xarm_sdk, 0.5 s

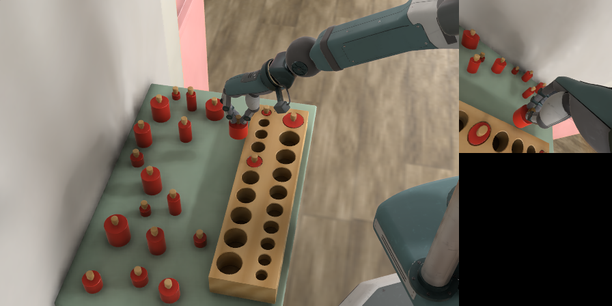R 381 418 124, 5 6 -100, 63 77 8, 5, tips 15 37 124, 24 56 125, 6 58 125. Base. Camera -516 673 1062, 64 -17 -75, -27 -96 -2
arm.set_servo_cartesian([381.3, 417.6, 124.2, 175.2, 0.0, 140.8])
arm.set_gripper_position(43)
arm.move_thumb(15.5, 37.1, 124.0)
arm.move_index(23.6, 56.2, 125.2)
arm.move_middle(5.8, 57.8, 124.8)
base.move(0.0, 0.0, 0.0)

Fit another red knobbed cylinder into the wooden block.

arm.set_servo_cartesian([308.5, 343.9, 130.6, 175.1, 0.2, 142.0])
arm.set_gripper_position(0)
arm.move_thumb(16.5, 47.6, 120.7)
arm.move_index(22.2, 49.9, 122.9)
arm.move_middle(5.8, 53.6, 122.6)
base.move(-0.1, 0.0, 0.0)
